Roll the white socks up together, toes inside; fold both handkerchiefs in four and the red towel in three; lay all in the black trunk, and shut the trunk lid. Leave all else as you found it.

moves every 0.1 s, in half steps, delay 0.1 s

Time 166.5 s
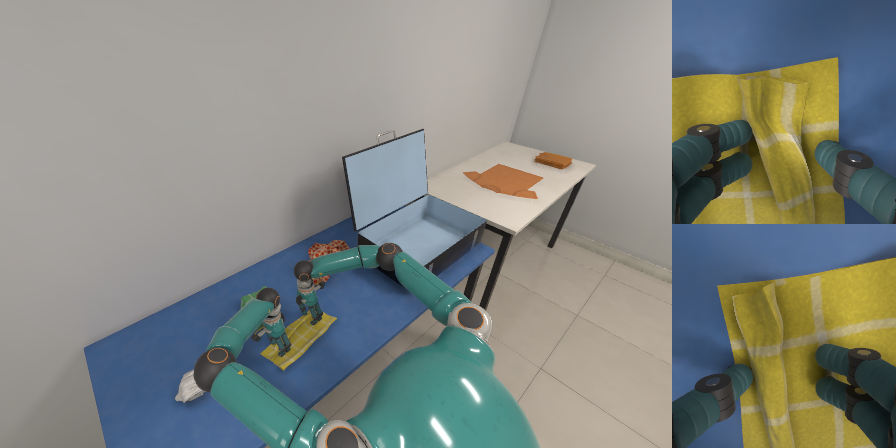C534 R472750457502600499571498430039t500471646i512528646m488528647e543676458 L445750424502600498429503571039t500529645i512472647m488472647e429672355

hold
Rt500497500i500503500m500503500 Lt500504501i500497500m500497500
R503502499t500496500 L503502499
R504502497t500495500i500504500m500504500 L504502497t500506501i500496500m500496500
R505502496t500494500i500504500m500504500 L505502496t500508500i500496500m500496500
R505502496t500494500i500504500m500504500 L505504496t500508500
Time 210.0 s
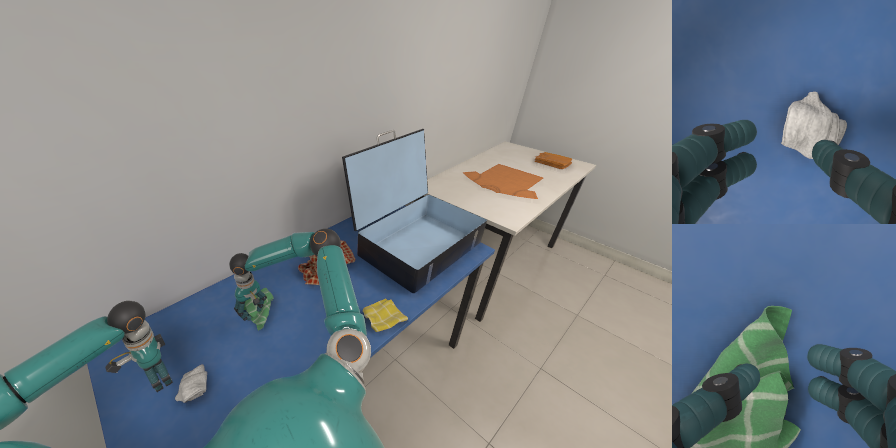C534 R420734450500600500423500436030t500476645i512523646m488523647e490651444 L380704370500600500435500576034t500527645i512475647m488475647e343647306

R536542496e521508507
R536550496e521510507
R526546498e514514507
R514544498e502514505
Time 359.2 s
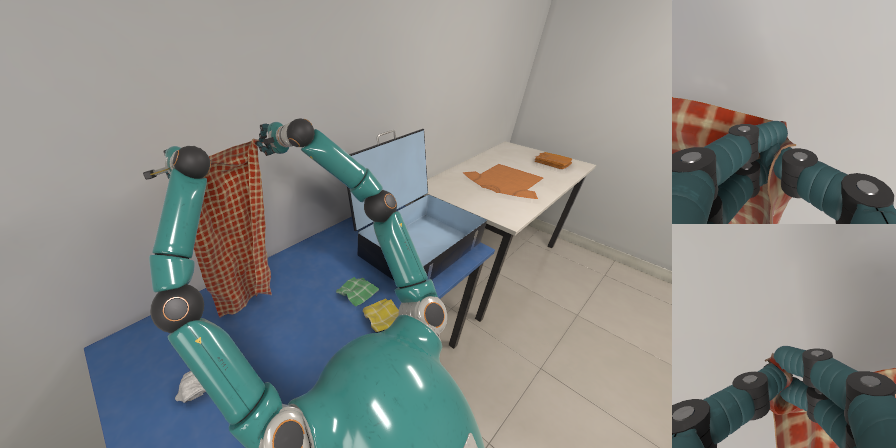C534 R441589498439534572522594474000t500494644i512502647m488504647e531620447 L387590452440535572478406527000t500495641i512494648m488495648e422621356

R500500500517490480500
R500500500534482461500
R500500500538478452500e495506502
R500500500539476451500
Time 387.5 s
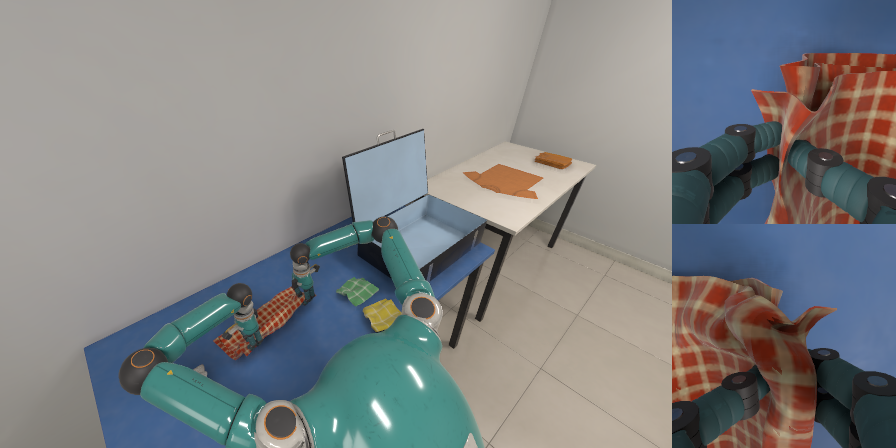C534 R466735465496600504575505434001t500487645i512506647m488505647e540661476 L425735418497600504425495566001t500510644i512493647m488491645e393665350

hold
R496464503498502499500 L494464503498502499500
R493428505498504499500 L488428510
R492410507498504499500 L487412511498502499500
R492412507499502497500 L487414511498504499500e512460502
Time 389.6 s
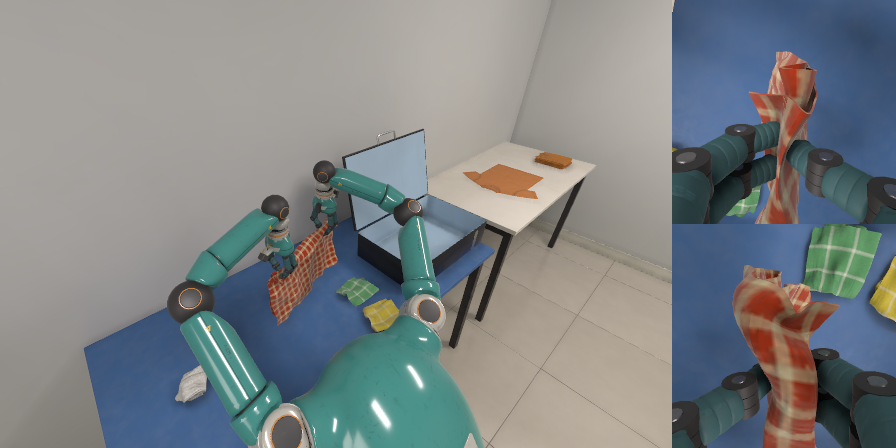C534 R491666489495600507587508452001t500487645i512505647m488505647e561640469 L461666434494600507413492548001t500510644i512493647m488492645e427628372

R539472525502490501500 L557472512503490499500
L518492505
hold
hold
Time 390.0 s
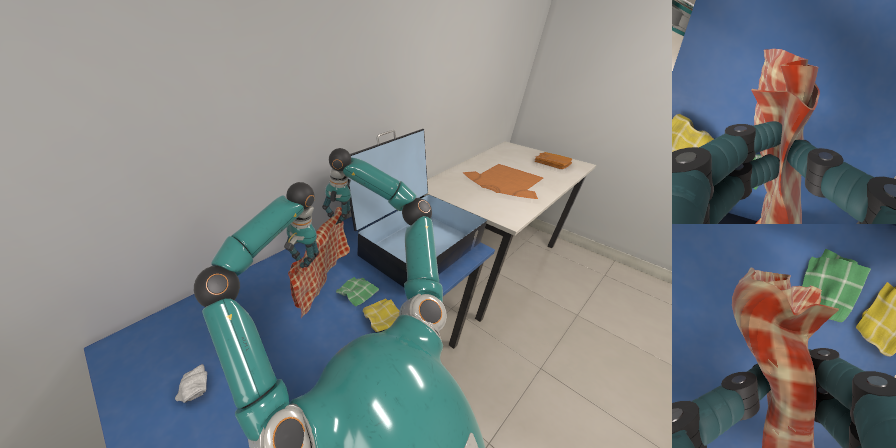C534 R498661493493599508590509457001t500487645i512505647m488505647e563639469 L471661436494599508410491542001t500510644i512493647m488492645e434626374

L500500500
hold
R500500500
hold
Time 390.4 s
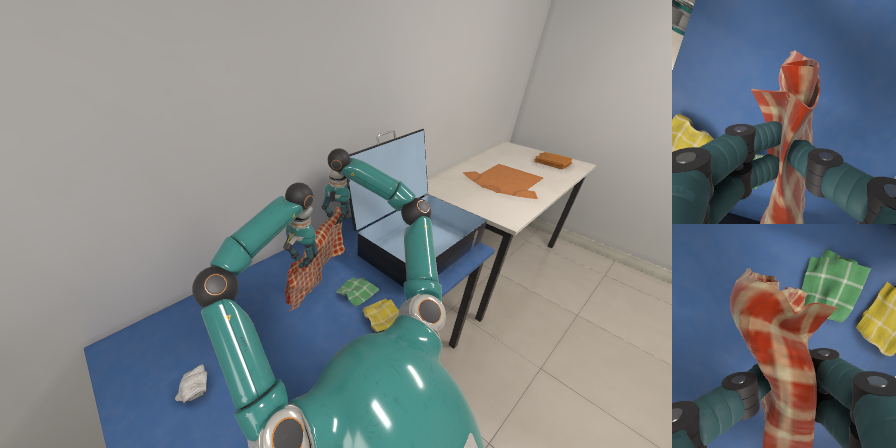C534 R498661493494599508590509457001t500487645i512505647m488505647e563639469 L471661436494599508410491542001t500510644i512493647m488492645e434626374

hold
hold
hold
hold
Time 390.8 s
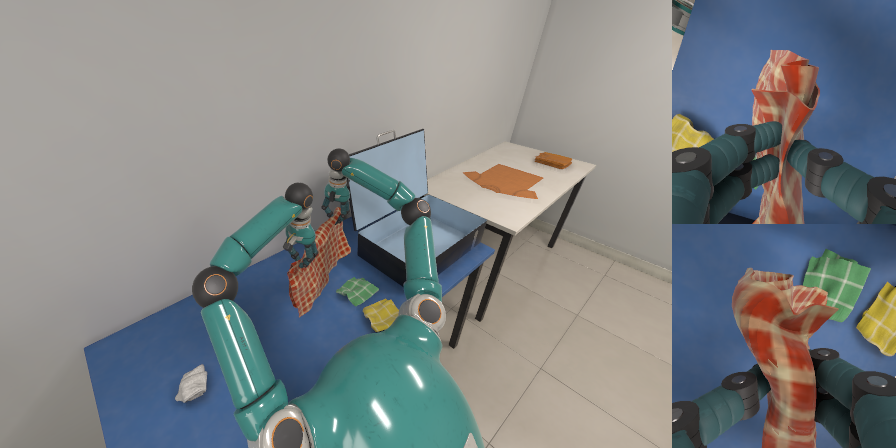C534 R498661493494599508590509457001t500487645i512505647m488505647e563639469 L471661436494599508410491542001t500510644i512493647m488492645e434626374

hold
hold
hold
B500499500
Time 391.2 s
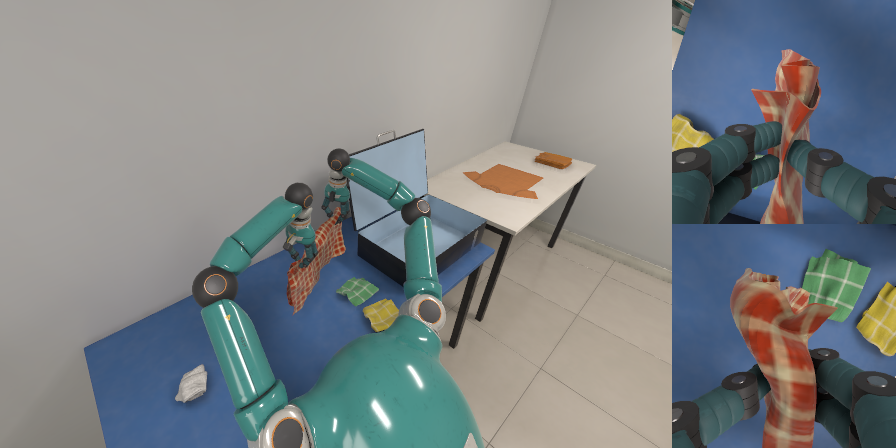C534 R498661493494599508590509457001t500487645i512505647m488505647e563639469 L471661436494599508410491542001t500510644i512493647m488492645e434626374

B501497499
B501494497
L502500501499500502500 B502491495
B503489494
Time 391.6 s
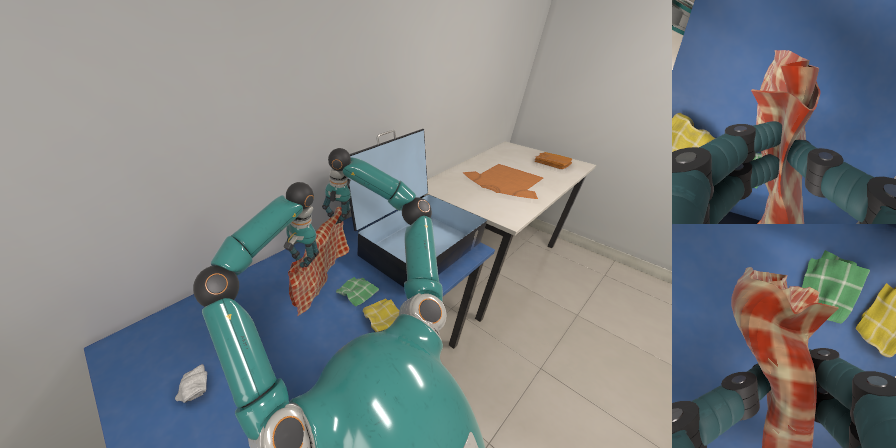C534 R500661495494600508590509457001t500487645i512505647m488505647e566639470 L472661438494599508410491543001t500510644i512493647m488492645e435626377

B504486493
B504483492
B505481491
B505479489
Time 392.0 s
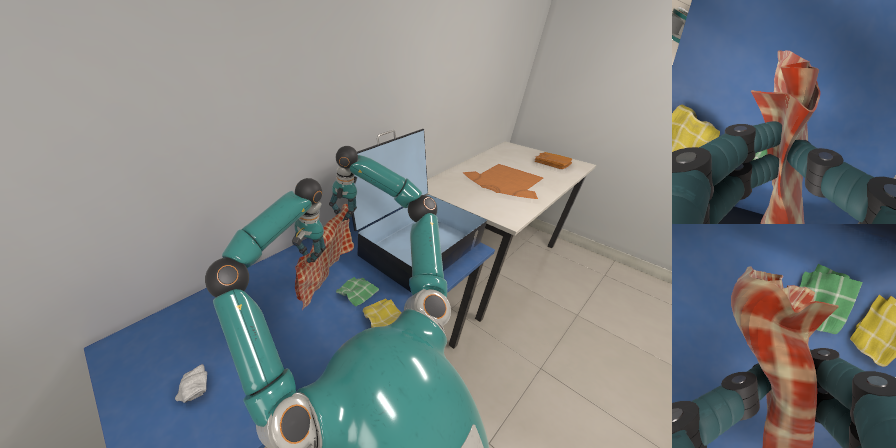C534 R507661501494599508589509455001t500487645i512505647m488505647e573639475 L478661444494599508411491545001t500510644i512493647m488492645e441626385

B506476488
B507474487
B507472486
B507470485
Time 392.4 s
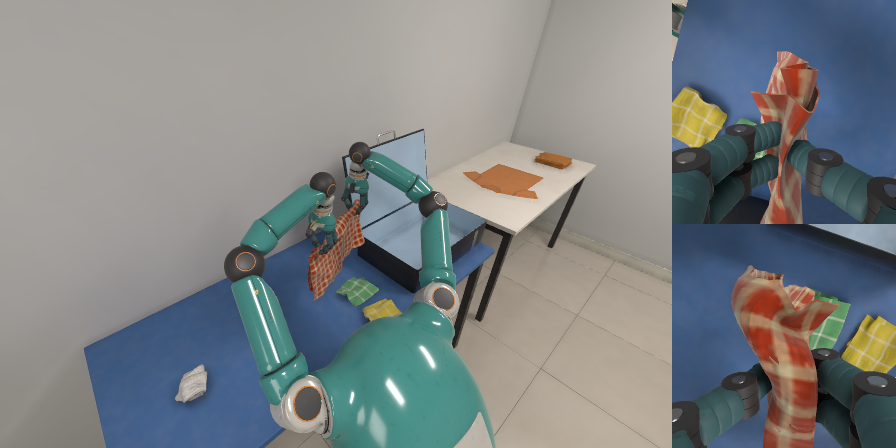C534 R518661509494599508587509452001t500487645i512505647m488505647e581639480 L487661453494599508413491548001t500510644i512493647m488492645e446626394

B508468484
B508467483
B509465483
B509464482
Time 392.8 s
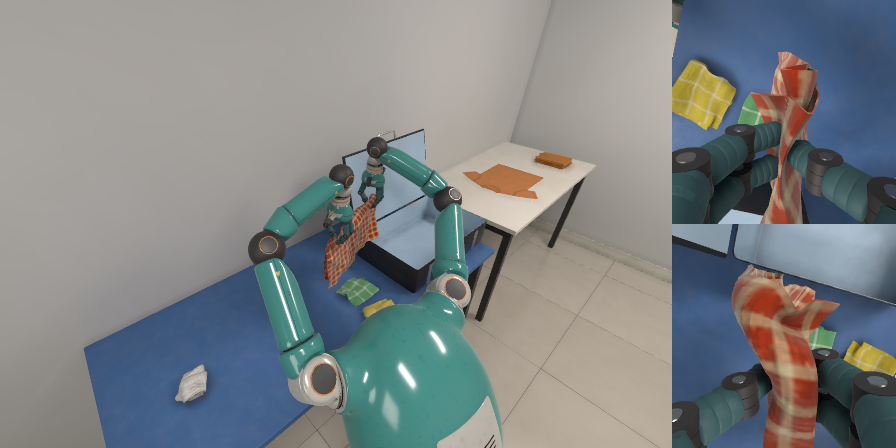C534 R534661520494599508585509448001t500487645i512505647m488505647e596639489 L501661467494599508415491552001t500510644i512493647m488492645e457626409

B509463481
B509462481
B510461481
B510460480
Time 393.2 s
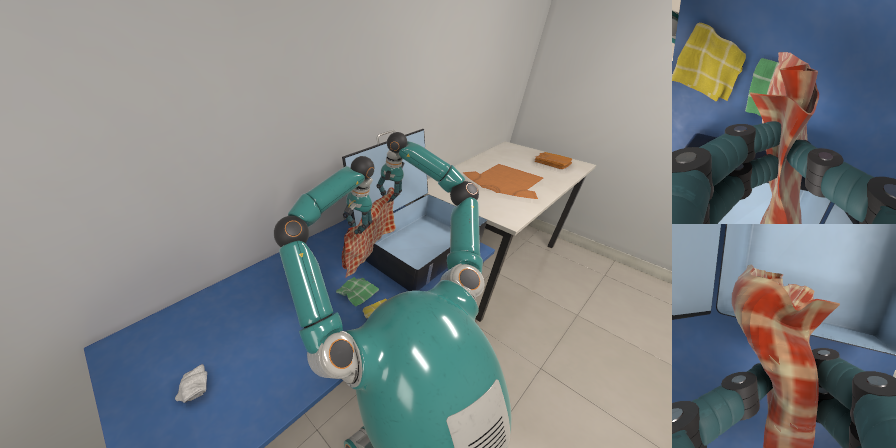C534 R554661533495599509582509443001t500487645i512505647m488505647e614639498 L518661481495599509418491556001t500510644i512493647m488492645e471626426

B510460480
B509460480
B509459480
B510459480
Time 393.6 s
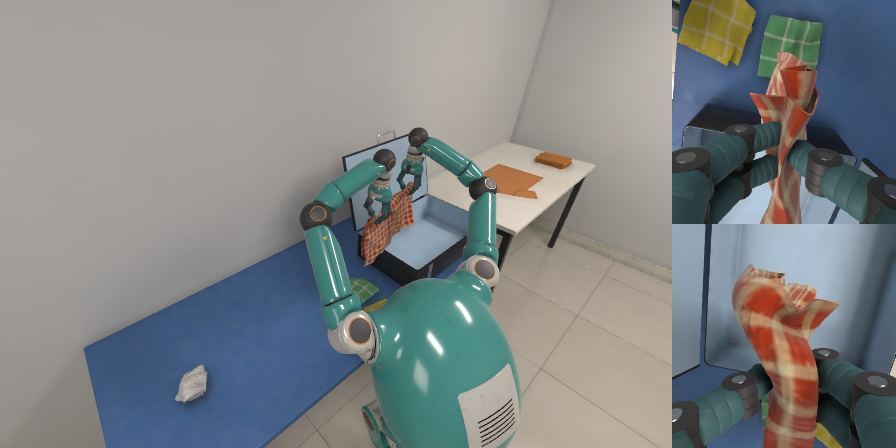C534 R576661545495600509578509438001t500487645i512505647m488505647e634639507 L537661496495599509421491561001t500510644i512493647m488492645e487626443

B510460480
B510461480
B509462481
B509463481
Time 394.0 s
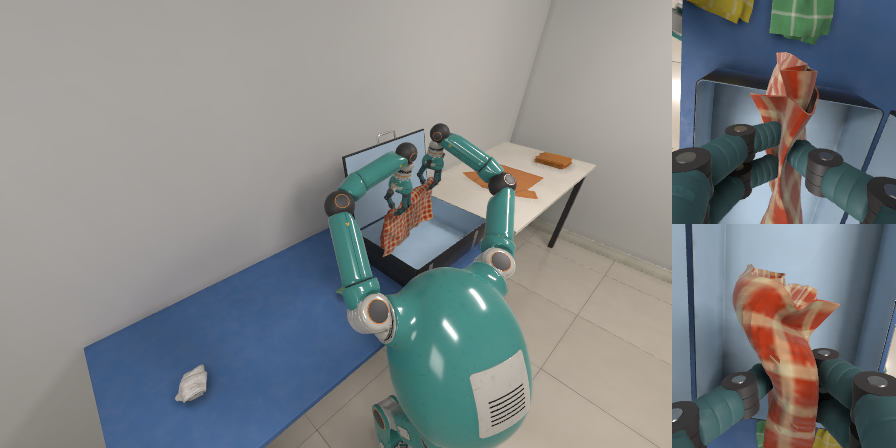C534 R599661557496600509574509434001t500487645i512505647m488505647e654639514 L557661509496599509425491566001t500510644i512493647m488492645e504626460

B509464482
B509465483
B508466483
B508468484
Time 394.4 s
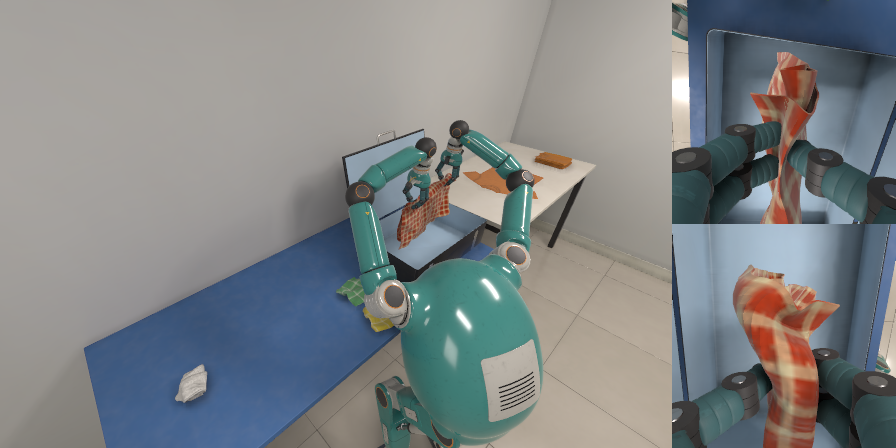C534 R620661565496599509571509430001t500487645i512505647m488505647e673639520 L575661520496599509429491570001t500510644i512493647m488492645e520626474

B507470485
B507472486
B507474487
B506476488
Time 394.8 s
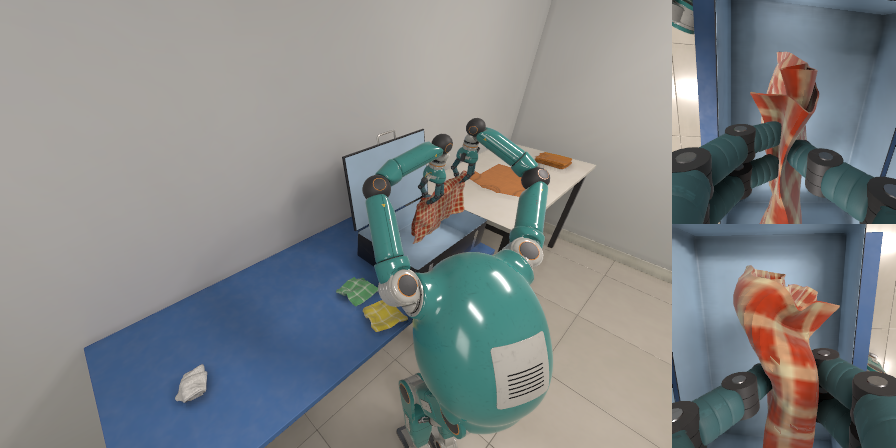C534 R640661572497599510567509426001t500487645i512505647m488505647e692639525 L594661530497599510433491573001t500510644i512493647m488492645e537626488

B505478489
B505481490
B504483492
B504486493
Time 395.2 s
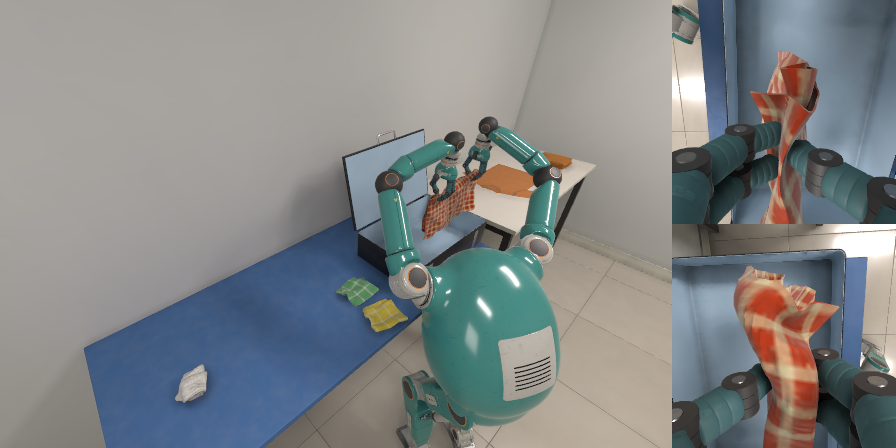C534 R653661576497599510565509424001t500487645i512505647m488505647e703639527 L605661535497599510435491575001t500510644i512493647m488492645e546626494

B503488494
B502491495
B502494497
hold
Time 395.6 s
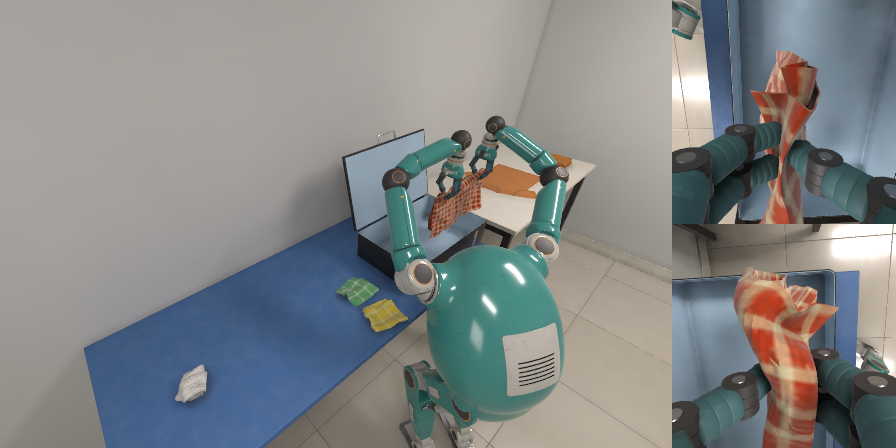C534 R659661578497600510563509423001t500487645i512506647m488505647e707639528 L611661538497599510436491576001t500510644i512493647m488492645e550626497

L497500501
hold
hold
hold
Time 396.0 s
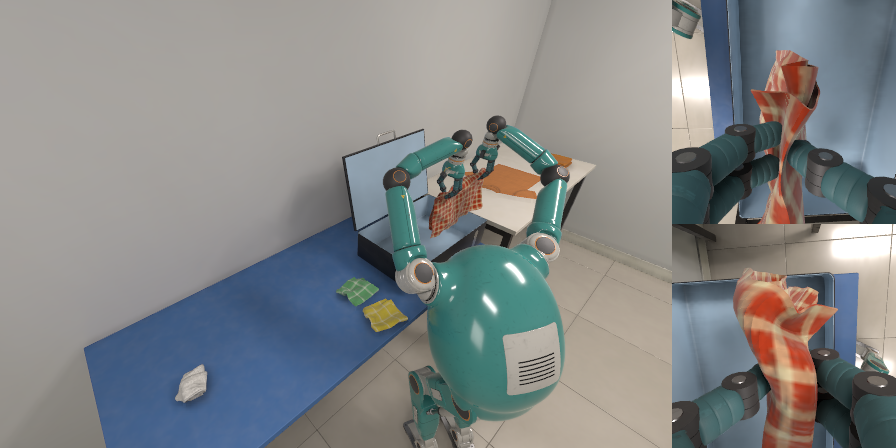C534 R660661578497599510563509423001t500487645i512506647m488505647e708639528 L611661538497599510436491577001t500510644i512493647m488492645e551626498

hold
hold
hold
hold
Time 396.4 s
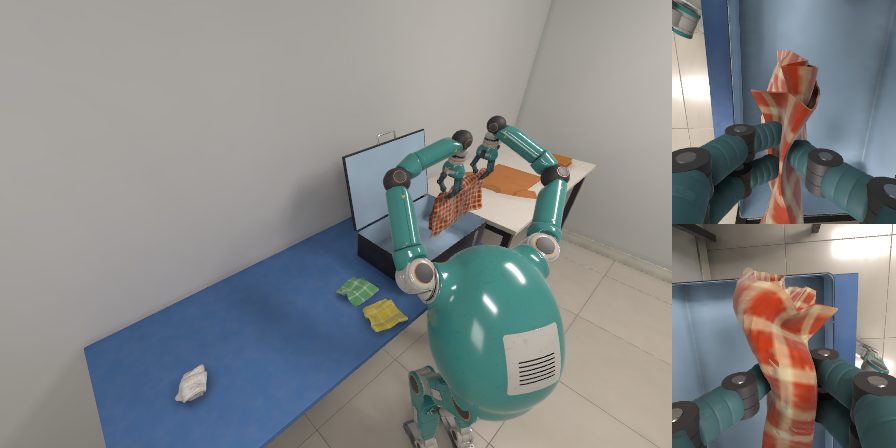C534 R660661578497599510563509423001t500487645i512506647m488505647e708639528 L611661538497599510436491577001t500510644i512493647m488492645e551626498

hold
hold
hold
hold
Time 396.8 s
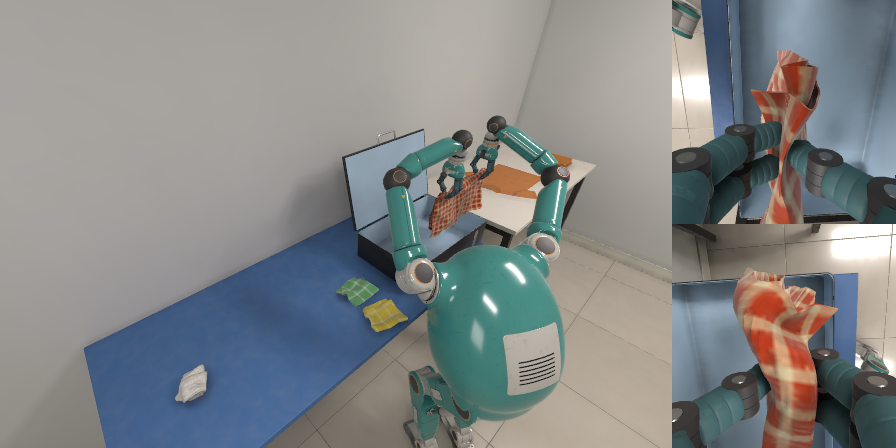C534 R660661578497599510563509423001t500487645i512506647m488505647e708639528 L611661538497599510436491577001t500510644i512493647m488492645e551626498

R496538495501500494500 L498540495496500498500
R494578490503500486500 L497580489492500498500
R492596489504500484500 L494596490492500498500
R492594489504500484500 L494594490492498498500
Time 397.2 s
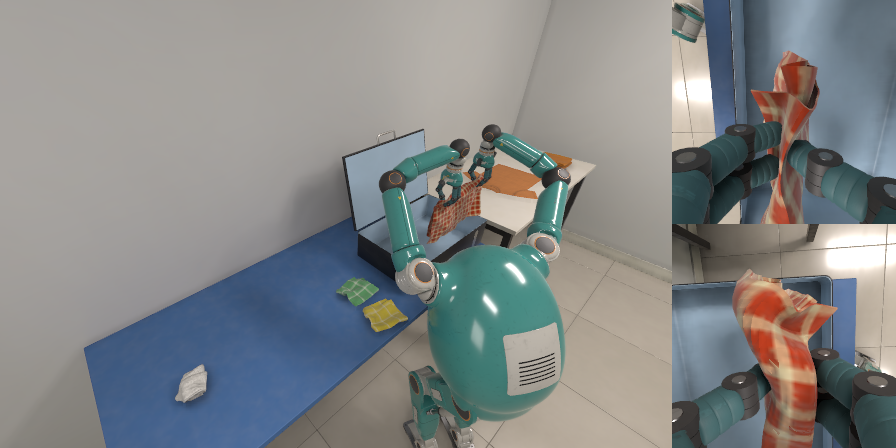C534 R659671577504599511564506423001t500487645i512506647m488505647e710642528 L611672537498600506436494577001t500510644i512493647m488492645e548629500

R491590491503500486500 L494592490492498498500
R490590497502500488500e500516509 L491590495492500498500
R486588506500500491500e494516512 L486586506
R481582515501500494500 L481582515496500498500
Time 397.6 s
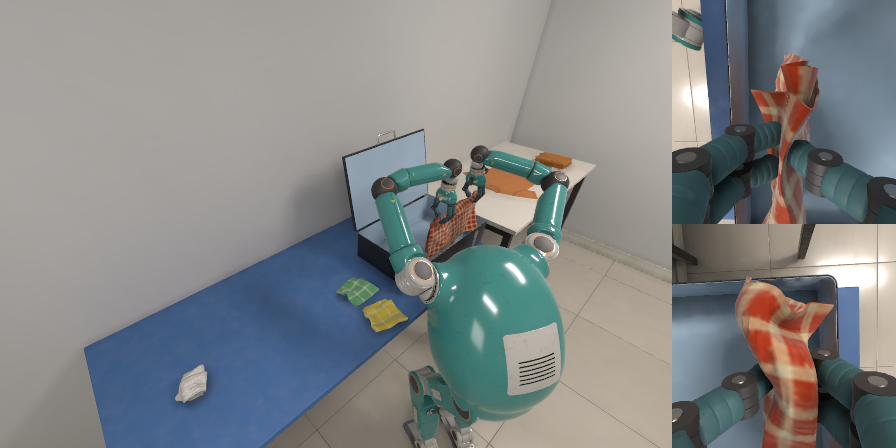C534 R656693576515598513564500424001t500487645i512506647m488506647e711648531 L609694535499600501436499577001t500510644i512492647m488492645e541640505

R478578525 L476578524
R472574533 L472574533
R468566540 L465568541
R463564544 L463564546
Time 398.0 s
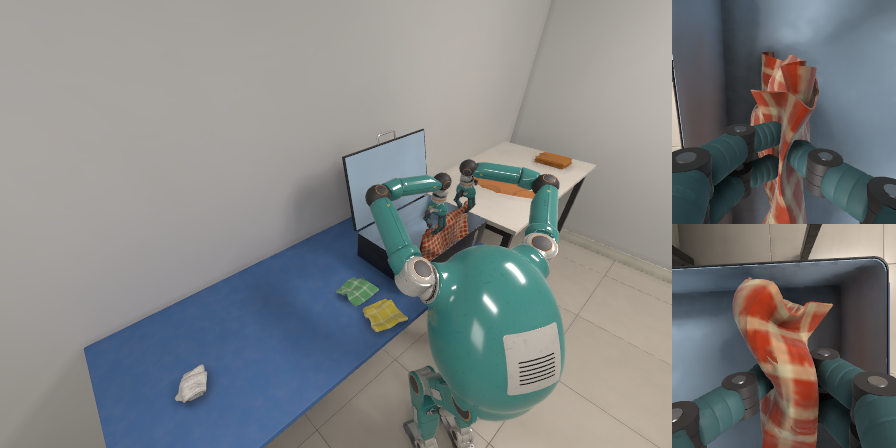C534 R652708581516598513564500424001t500487645i512506647m488506647e707652535 L604709541500600500436500577001t500510644i512492647m488492645e537647508

R463562546 L463562546
R463564546 L463562546
R463564544 L462564543
R462566543m500473484 L462566543
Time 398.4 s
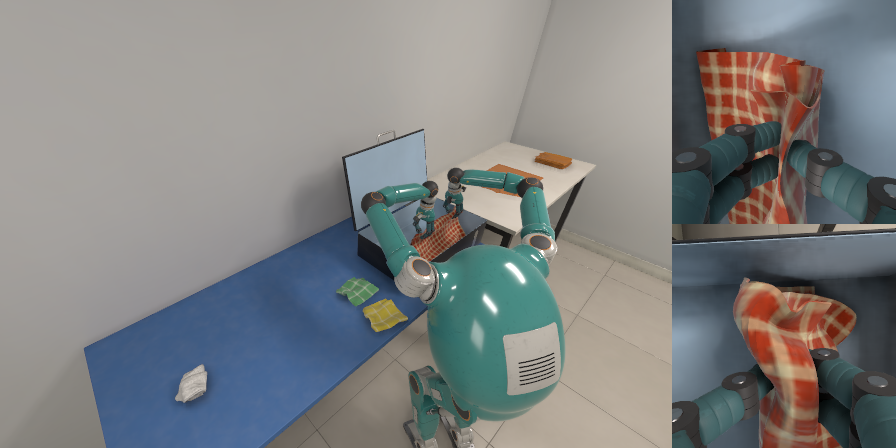C534 R642723592516598513564500423001t500487645i512506647m488506647e695661543 L595724552500600499436501576001t500510644i512492647m488492645e533658511

R464564542 L464564542e494536508
R465564541 L467564541e495532506
R466560539501500498500e437534517 L467560541501500498500
R466554539500500496500 L465556541500500496500
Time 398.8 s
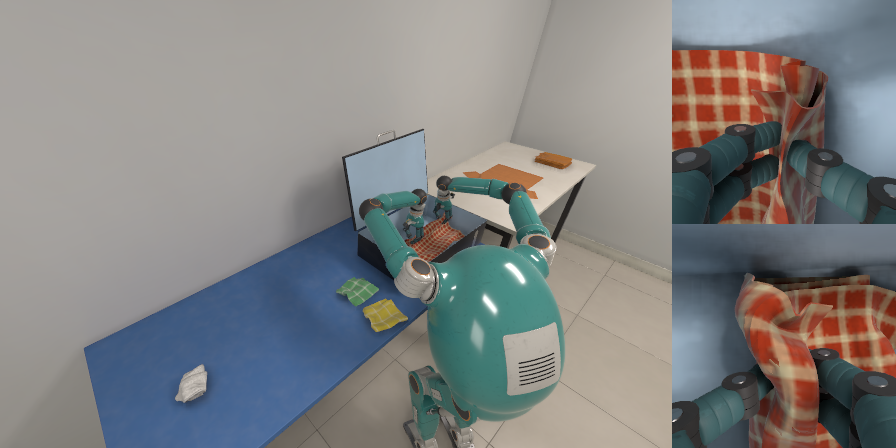C534 R636736600516598513564499423001t500487645i512506647m488506647e686667547 L588737560500600499436501577001t500510644i512492647m488492645e532664512

R464546542501500494500 L464548542501500494500
R467546537499502493500 L465544536499500493500
R478524525 L479524523
R494508508 L494508508
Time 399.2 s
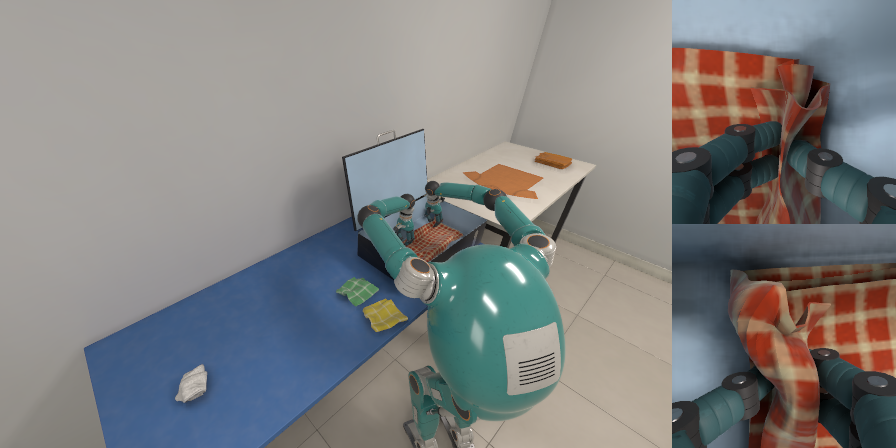C534 R629746608521597511564496423001t500487645i512506647m488506647e669675548 L581747568505600499436504576001t500510644i512492647m488492645e531672513

L500502500
hold
hold
hold
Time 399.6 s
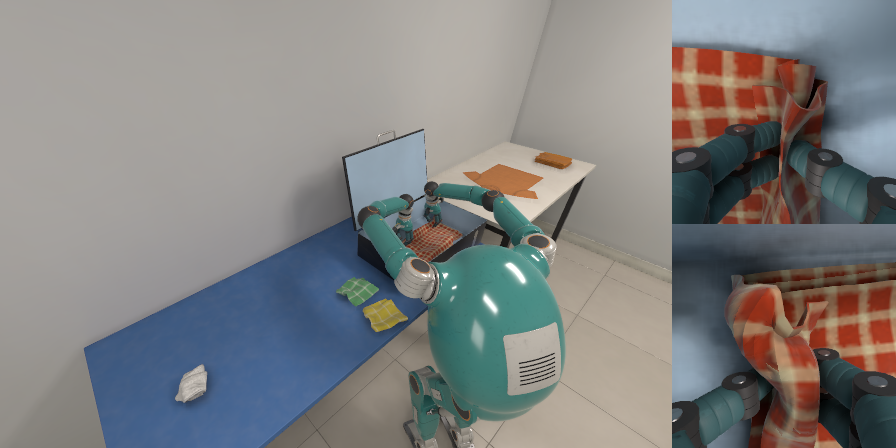C534 R629746608521597512563496423001t500487645i512506647m488506647e667677548 L581747568505600499436504576001t500510644i512492647m488492645e531673513

hold
Rt500528483i500477487m500478487 Lt500475485i500523487m500518490
Rt500514492i500493494m500493494 Lt500490494i500508494m500506496
Rt500497499i500509499m500509499 Lt500506501i500493499m500493501
Rt500491501i500514500m500514500 Lt500511502i500488500m500489502
Rt500489502i500515501m500515501 Lt500513503i500487501m500488502
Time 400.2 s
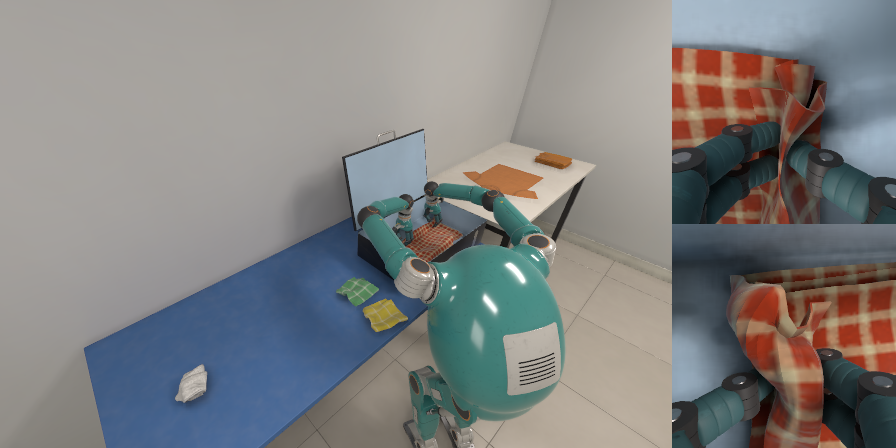C534 R628746608521597512563496423003t500488644i512508646m488508646e667676548 L580747568505600499436504576003t500510643i512490646m488490645e531673513

Rt500493502i500509501m500509501 Li500492501m500492501
Rt500498500i500503500m500503500 Lt500503500i500498500m500497500
hold
Rm500499500 Lt500499500m500501500
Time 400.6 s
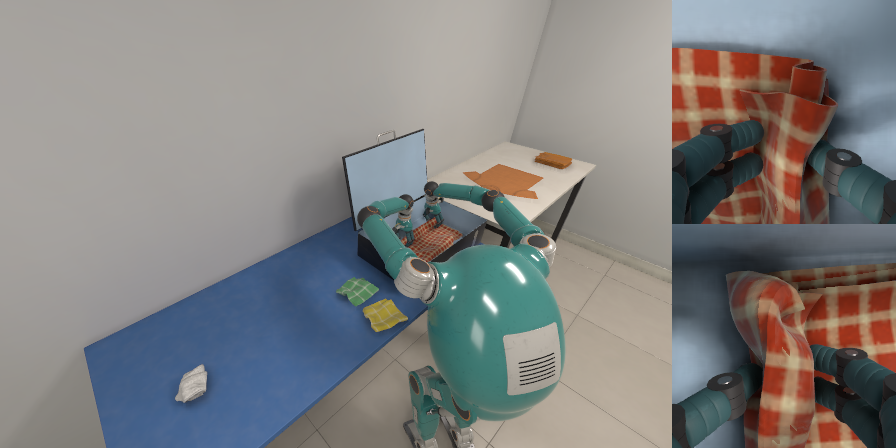C534 R629746608521597512563496423025t500479646i512521646m488521647e667676548 L580747568505600499436504576025t500522645i512479647m488479647e531673513

hold
hold
hold
R493502510503498504500 L493500510503500504500
R484502519507496508500 L485502519507500508500
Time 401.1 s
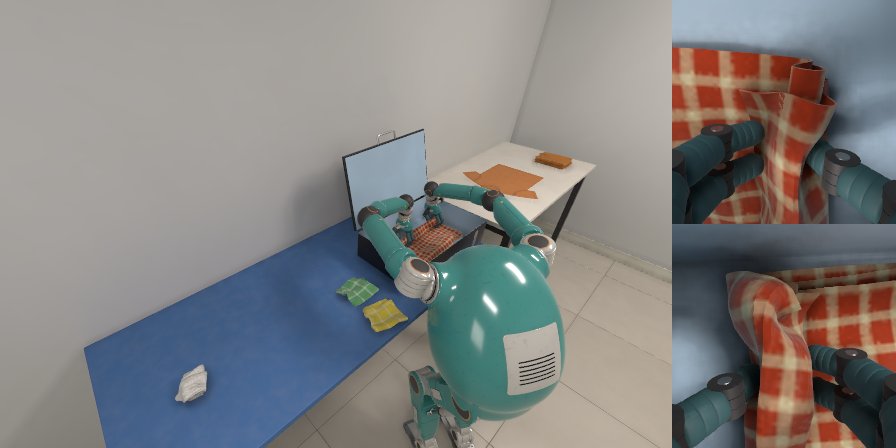C534 R628746609520597512564496423024t500479645i512520646m488520647e667676548 L580747568505600499436504576024t500521646i512480647m488480647e531673513

R481502524509496509500 L481502524509500509500
R481500524511498508500 L482500522511500508500
R482500522513498509500 L482500522513500509500
R482500522514496507500 L482500522513498509500
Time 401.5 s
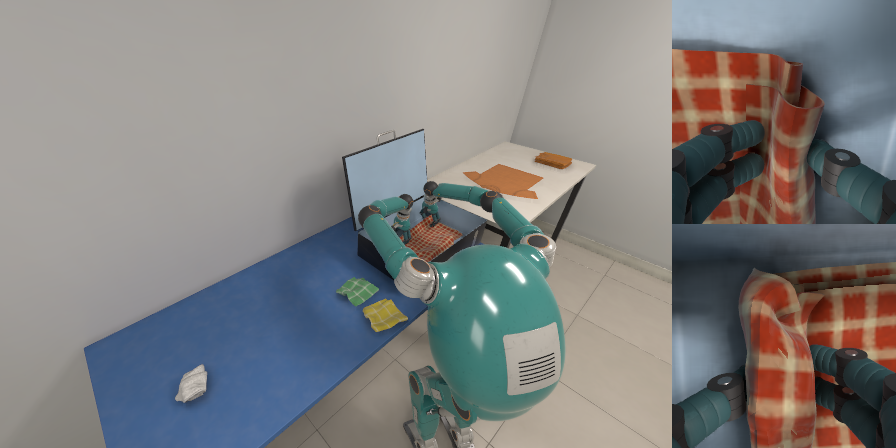C534 R624746614514597520565506424024t500479645i512520646m488520647e666677548 L576747573498600506436494576024t500521646i512480647m488480647e532672513

R482502522514496507500 L482500522514498507500
R483502520513496509500 L483500520514500507500
R489500512 L489500512
L495500504504500502500
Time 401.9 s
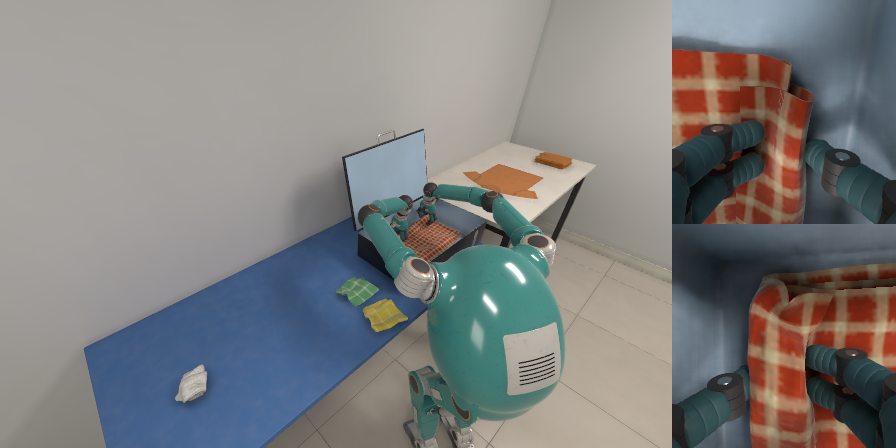C534 R620746618507595529566517427024t500479645i512520646m488520647e667678548 L572747578492598516436483575024t500521646i512480647m488480647e531671513

hold
hold
hold
hold
R503480499 L501480498497500501500
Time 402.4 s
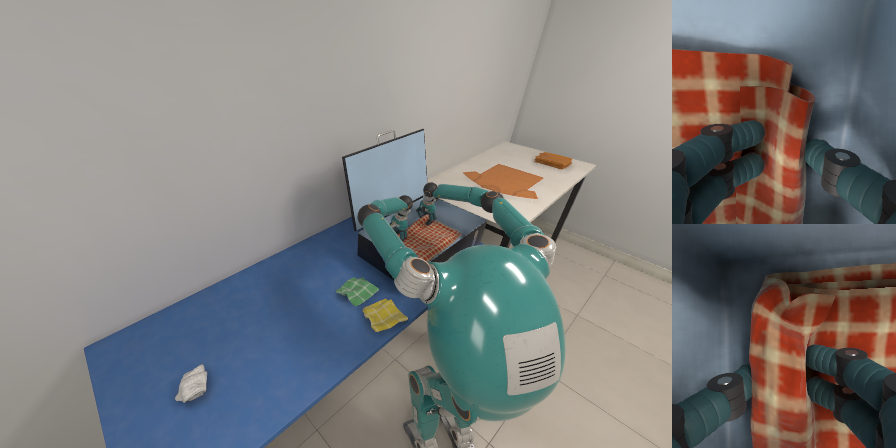C534 R620746618507595529567517427024t500479645i512520646m488520647e667678548 L572747578492598517436482575024t500521646i512480647m488480647e531671513

R504458497498500499500 L504458497
R503446495496500498500 L505446496496500498500
R505446491495502497500t500497500i500503500m500503500 L505446494495500497500t500503500i500497500m500497500
R511440488495502497500 L511440488495500497500
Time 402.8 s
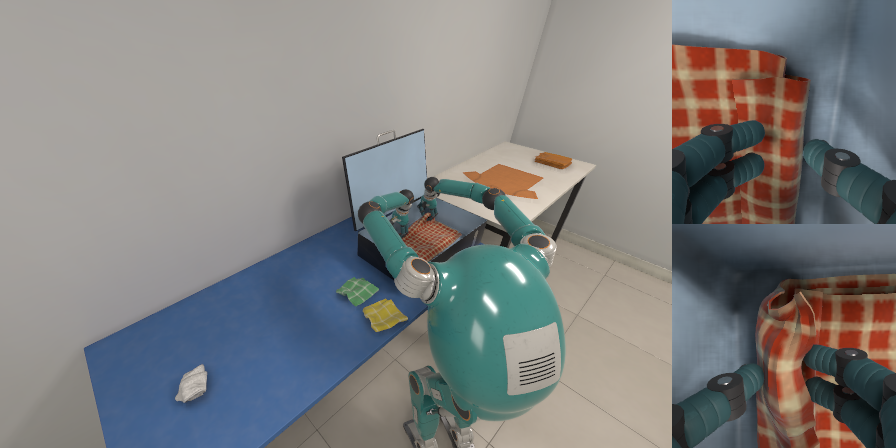C534 R621738618508596528567516427024t500479645i512520646m488520647e667674548 L573739577493599514436484575024t500521646i512480647m488480647e531667512

R516432481493502496500 L516432481493500496500
R523426474491502495500 L523426474490500497500
R525422470491502495500 L525422470491500495500
R527420469491502495500 L528422467491500495500
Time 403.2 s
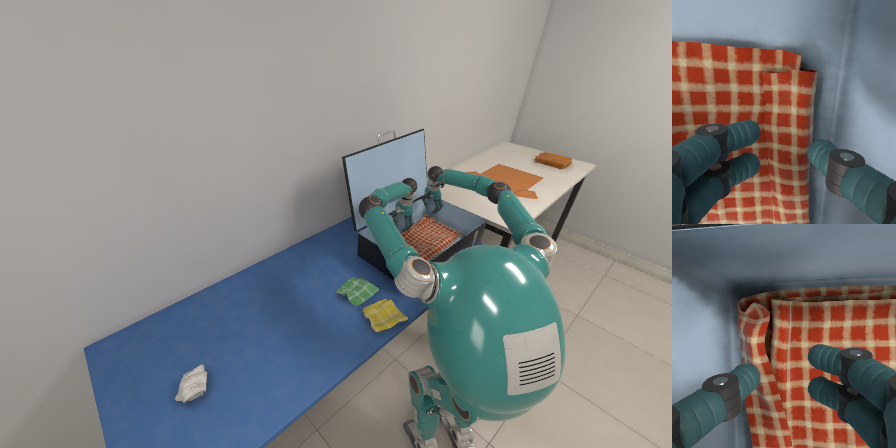C534 R625721612511597522566509425030t500476645i512523646m488523647e671664547 L578721572496600508436491576030t500524646i512477647m488477647e532659510

R528420467489502494500 L527420466489500494500
R528420467489504494500 L529420466489500494500
R526426468489504494500 L526426468489500494500
R516454479 L516454481
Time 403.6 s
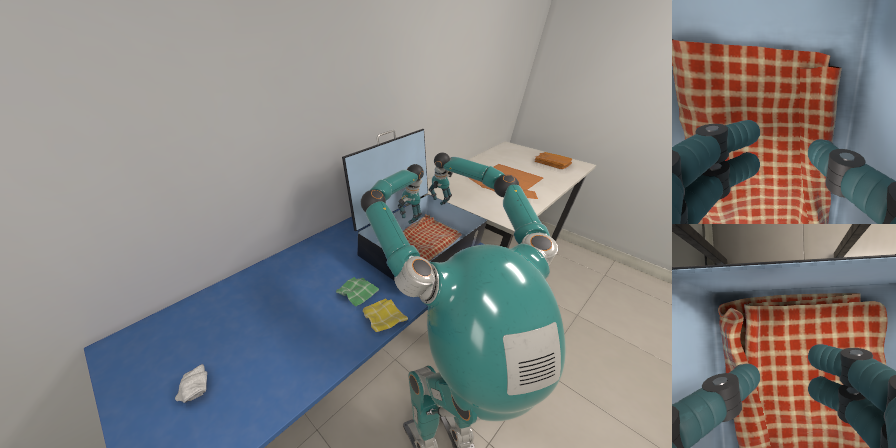C534 R631704605515598515564501424030t500476645i512523646m488523647e675655545 L583705565500600501435499576030t500524646i512477647m488477647e534651509

R505484494 L505484494
hold
hold
hold
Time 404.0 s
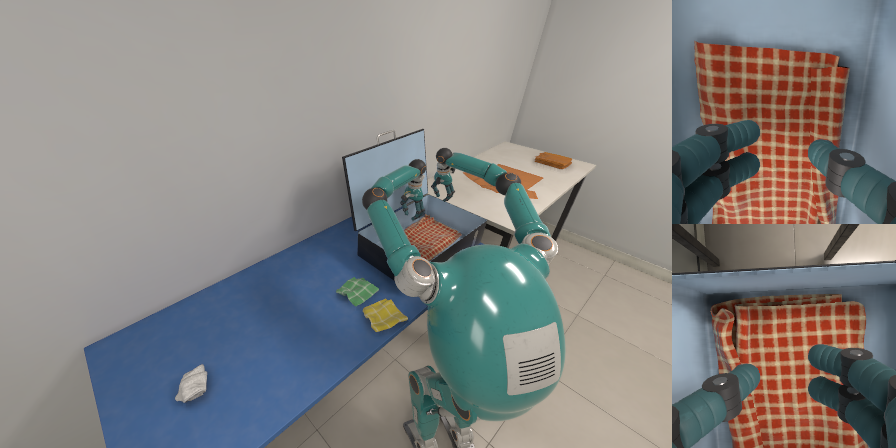C534 R632702604516598514564500423030t500476645i512523646m488523647e675654544 L584703564500600500435500576030t500524646i512477647m488477647e535650508

hold
R521530473498500504500t500495500i500505500m500505500 L513530466t500505500i500495500m500495500
R541560443495500504500e594508493 L527560431e468502488
R552572430495500504500 L532570413e468504488
R550570429495500506500 L532568413
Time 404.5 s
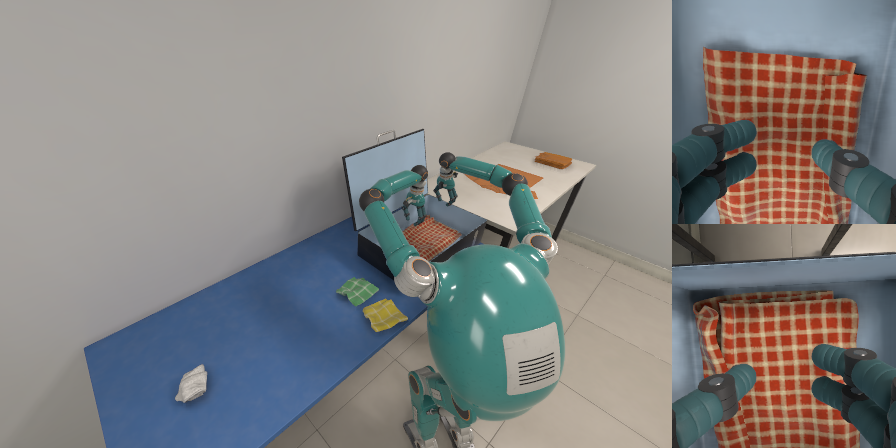C534 R636708598515598513564500423037t500473645i512526646m488526647e685655544 L587709557500600500436500576036t500527646i512474647m488474647e531651507

R549570431495500506500 L528570415
R547566436495500506500 L527566422
R528542458 L519540451
L507514481
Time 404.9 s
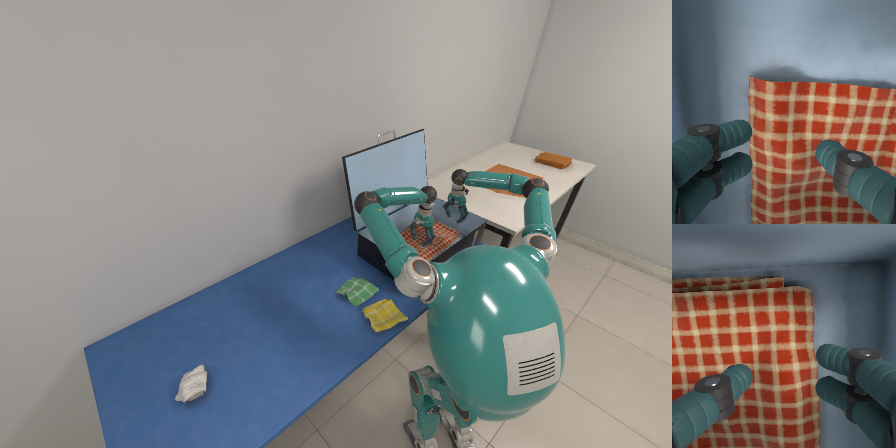C534 R648724582510599509564501423040t500471645i512528646m488528647e706660539 L594725537500600501436499576039t500529646i512472647m488472647e527654507

hold
R499500502 L499500502
hold
hold
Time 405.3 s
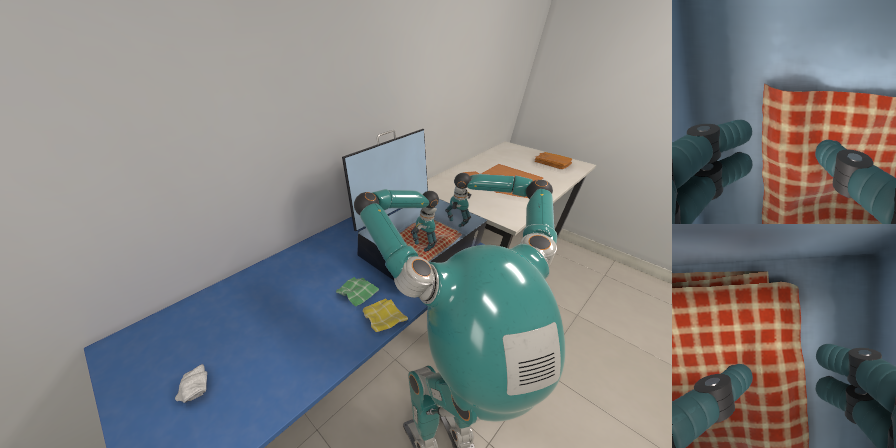C534 R648724582510599509564500423040t500471645i512528646m488528647e706660539 L594725536500600501435500576039t500529646i512472647m488472647e527654507

R512526499498500495500t500501500m500499500 L508526497496500498500t500497499i500502499m500502499
R522552498499500488500t500509498i500493499m500493499 L516552495493500496500t500486496i500510497m500510497
R524562497499502488500t500503500i500497500m500497500 L521562495494500495500t500496499i500502499m500503499
R522556498500502491500t500508498i500493499m500493498 L519556494496500495500t500487496i500510498m500510498
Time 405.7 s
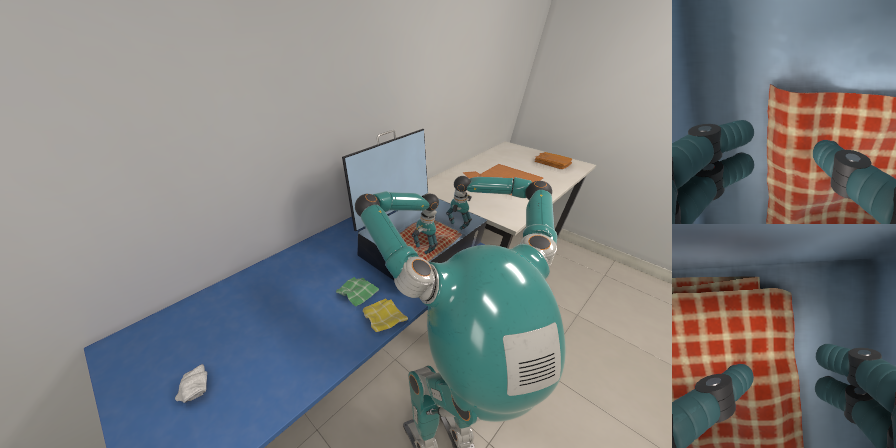C534 R651731581515598508564497423032t500476644i512525646m488525646e706663540 L597732536502600497436503576027t500521644i512477645m488477645e529660509

R518550496500500491500t500518494i500486496m500485496e498512504 L515552492497500496500t500505502i500498502m500498502
R513544496t500498501i500500501m500501501e495510504 L510546494497500496500i500498502
R507538499m500505502 L506540497
R504536497i500507502 L503534499t500503501
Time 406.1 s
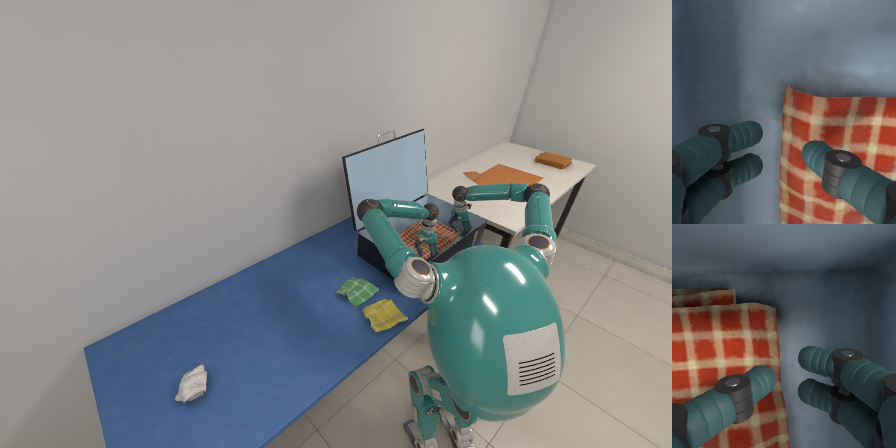C534 R654741581520598508564494423014t500486642i512517644m488516645e706665540 L600742534504600495436507576027t500522645i512478646m488478646e530665511

R501534498 L501532498
R501532498 L501530498
R501520498 L501520498
hold
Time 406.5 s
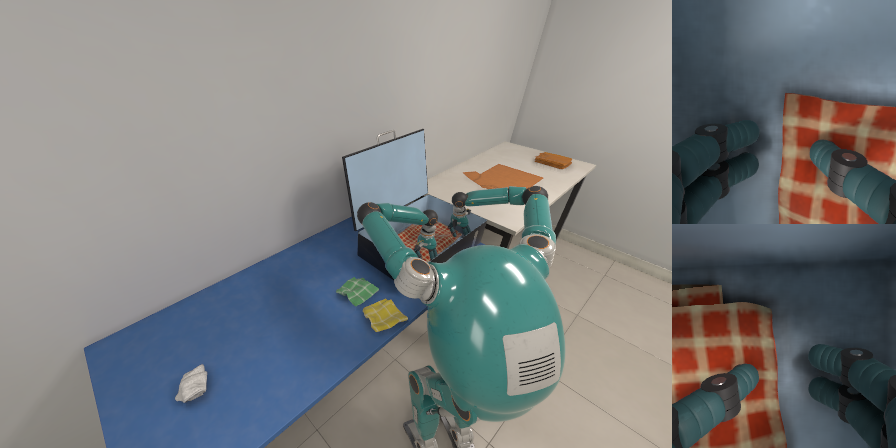C534 R655748580520598508564494423031t500475645i512524647m488523647e705669541 L600749534505600495436507576031t500524645i512476647m488476647e531669512

R500504500499500497500
hold
R502504501498500499500
R503504499 Lt500502501
